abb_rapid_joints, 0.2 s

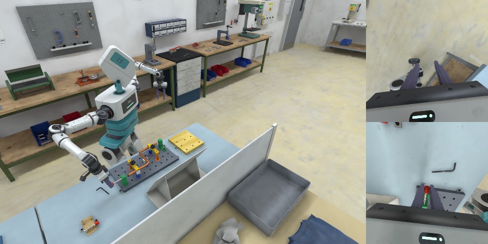R joints 57 111 -72 97 -65 71 103, 291 -564 90, 13 22 -97, -86 51 0, 18. L joints 50 133 -52 132 114 -78 105, 201 470 183, 0 0 -100, 98 17 0, 50. Torso joints 355. Base. Camera 1021 -1233 1147, -27 78 -56, 95 32 -2
T_ROB_R: MoveAbsJ [56.8,110.6,-72.3,97.4,-65.4,70.9,103.4], vmax, fine, tool0;
T_ROB_R: g_MoveTo 18.1;
T_ROB_L: MoveAbsJ [50.3,132.6,-51.6,131.6,113.9,-78.1,105.4], vmax, fine, tool0;
T_ROB_L: g_MoveTo 50.0;
Set_torso [354.6];
Set_base [0.0,0.0,0.0];

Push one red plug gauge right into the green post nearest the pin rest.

T_ROB_R: MoveAbsJ [56.7,110.2,-71.8,98.4,-65.6,70.9,104.4], vmax, fine, tool0;
T_ROB_R: g_MoveTo 0.4;
T_ROB_L: MoveAbsJ [50.4,132.6,-51.6,131.6,113.9,-78.1,105.3], vmax, fine, tool0;
